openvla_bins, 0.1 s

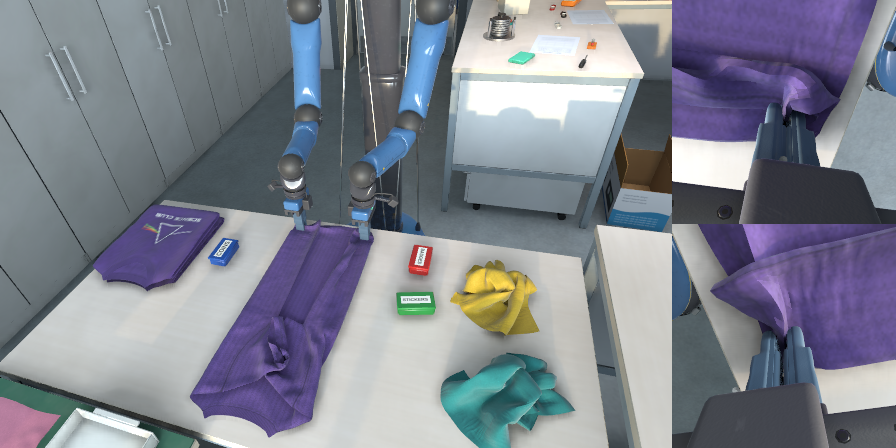R -113 3 1437, 9 78 62, -32 61 -72, 7. L 91 33 1373, 8 77 63, 31 -62 72, 4. Base. Camera 1713, -8 -77 -63

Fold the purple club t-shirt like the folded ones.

128 129 128 128 128 128 14 128 128 128 128 128 128 14 128 128 128
